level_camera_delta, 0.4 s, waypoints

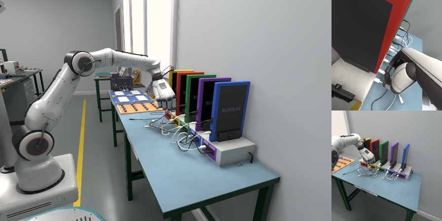R 36 339 1060, 16 95 28, 38 20 -90, 0, tips 22 58 155, 26 76 158, 10 64 89, -14 61 80, -31 59 72. Base. Camera 452, 1 30 95, 100 -2 0

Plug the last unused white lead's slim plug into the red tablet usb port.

R514492503500499498500t507526483i506474481m500500501r500500500l501500500 B500500500
